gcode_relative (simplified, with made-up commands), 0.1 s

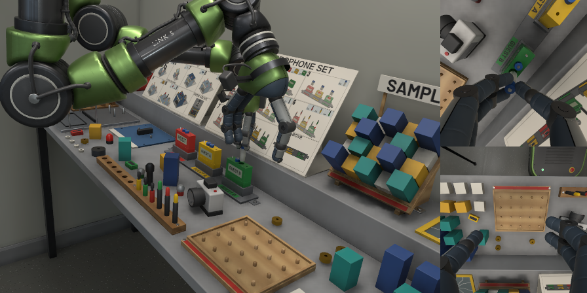R 329 -399 272, 0 0 -100, -10 99 0, 83, tips 0 -50 145, 12 50 147, -12 50 147. L 546 -136 146, -4 -3 -100, 86 50 -5, 2, tips 0 9 145, 12 -9 147, -12 -11 147. Base. Camera -110 -848 501, 59 73 -36, 79 -60 8

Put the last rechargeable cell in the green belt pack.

T1 G91 G1 X0.0 Y0.0 Z0.0 A0.0 B0.0 C0.0 S83.3
T2 G91 G1 X0.0 Y0.4 Z-1.2 A-0.4 B0.2 C0.0 S0.0
